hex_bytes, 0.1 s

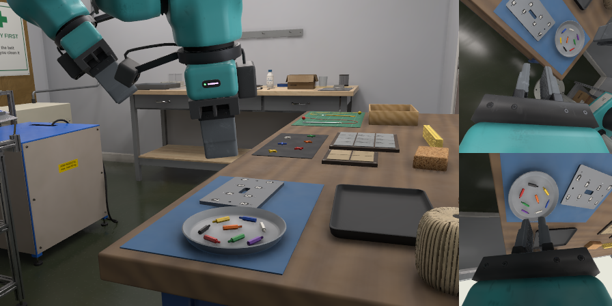R -13 95 475, 8 98 20, -2 -20 98, 13. L -169 39 636, 59 81 -1, 17 -14 -98, 22. Camera 224, 0 22 98, 100 2 0

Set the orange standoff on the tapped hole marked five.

81B84B88986C758796DB58397CD8667C782162BC4B
